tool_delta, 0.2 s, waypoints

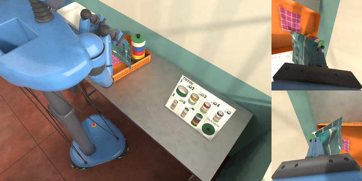R -79 882 1062, 53 74 42, -58 68 -46, 3. L -223 878 1238, 53 73 43, 57 -68 46, 2. Base. Camera 1298, 0 81 58, 100 1 0

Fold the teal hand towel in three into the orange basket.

R500500500500500500502 L500500500500500500503 B496543501
